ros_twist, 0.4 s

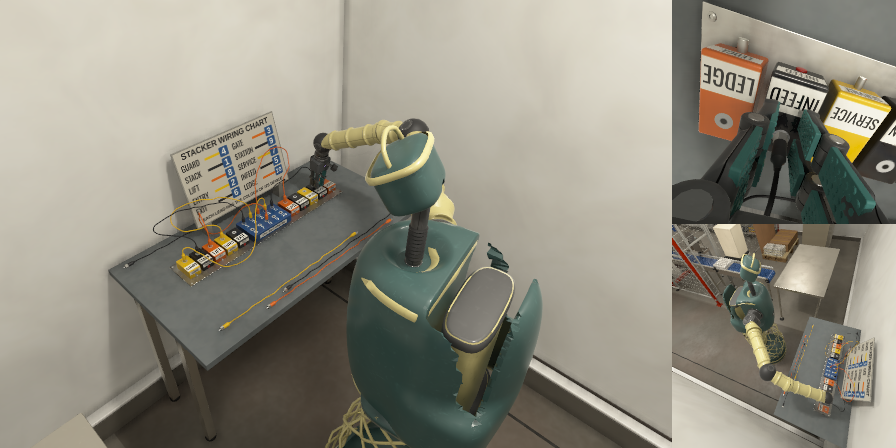R 844 -710 924, 19 -4 -98, 15 99 -1, 21. Base. Camera -263 829 2212, 42 -65 -63, -83 -55 1

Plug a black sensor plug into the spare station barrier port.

twist: {linear: {x: -0.010, y: 0.012, z: 0.125}, angular: {x: 0.01, y: 0.01, z: -0.02}}
gripper: {position: 0.021}
cmd_vel: {linear: {x: 0.000, y: 0.000}, angular: {z: 0.000}}
